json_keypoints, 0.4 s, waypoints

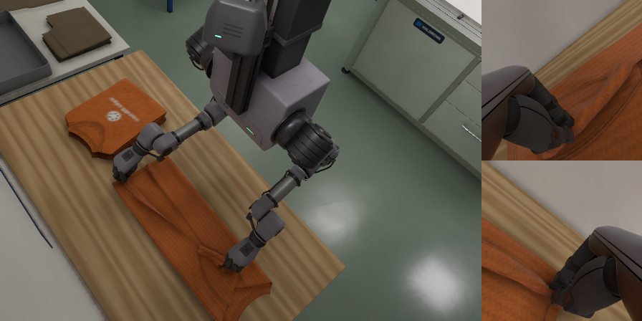R 363 -256 29, 26 0 -97, 97 0 26, 0, tips 13 38 124, 21 49 125, 5 52 126, -11 47 122, -28 49 110. L 250 252 37, 26 0 -96, -96 0 -26, 0, tips 15 -39 125, 21 -52 126, 5 -49 127, -11 -47 122, -28 -48 109. Base. Camera 649 446 1362, -45 -31 -84, -75 65 16
{"right": {"points": [332.4, -256.4, 145.3, 353.4, -256.0, 26.7, 372.7, -256.0, 31.8], "thumb": [12.7, 38.5, 124.3], "index": [20.6, 49.3, 125.3], "middle": [5.0, 52.0, 126.3], "ring": [-10.8, 47.3, 121.7], "little": [-28.4, 48.8, 109.6]}, "left": {"points": [218.9, 251.9, 153.0, 240.7, 252.0, 34.5, 260.0, 252.1, 39.8], "thumb": [14.6, -38.9, 125.1], "index": [20.8, -52.0, 126.1], "middle": [5.0, -49.1, 126.5], "ring": [-10.7, -47.0, 122.0], "little": [-28.3, -48.1, 109.3]}, "base": [0.0, 0.0, 0.000]}

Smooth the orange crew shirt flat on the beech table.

{"right": {"points": [335.1, -256.2, 147.4, 336.0, -256.1, 25.1, 382.1, -256.0, 34.5], "thumb": [14.7, 20.8, 124.1], "index": [22.7, 71.5, 125.6], "middle": [5.0, 69.1, 125.1], "ring": [-13.0, 72.3, 121.8], "little": [-33.0, 69.5, 109.8]}, "left": {"points": [223.0, 252.4, 155.3, 224.2, 252.0, 32.9, 271.1, 252.2, 42.7], "thumb": [14.8, -20.8, 124.7], "index": [22.9, -71.4, 126.4], "middle": [5.0, -70.7, 125.2], "ring": [-13.0, -68.3, 121.9], "little": [-32.9, -69.8, 110.5]}, "base": [-0.1, 0.0, 0.000]}
